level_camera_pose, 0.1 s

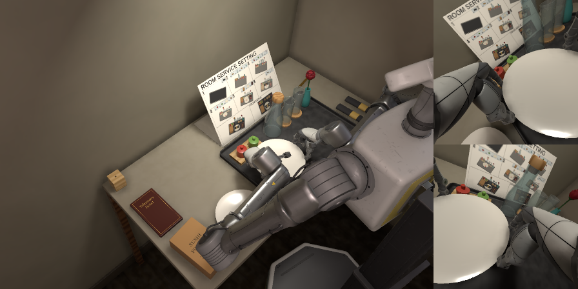R 340 1207 937, -15 99 -9, -39 2 92, 46, tips 12 8 134, 13 92 135, 7 48 70, -11 46 62. L 164 1207 856, 16 99 4, 44 -3 -90, 47, tips 12 -8 134, 13 -93 135, 7 -49 68, -11 -46 60. Base. Camera 1282, 0 78 63, 100 0 0
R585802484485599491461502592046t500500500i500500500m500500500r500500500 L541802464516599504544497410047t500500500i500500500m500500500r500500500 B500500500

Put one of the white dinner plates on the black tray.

R594804488484598491465503594031t500507500i503495501m500500499r499500500 L552804470517598505541497409032t500493500i503506500m500501502r500501502
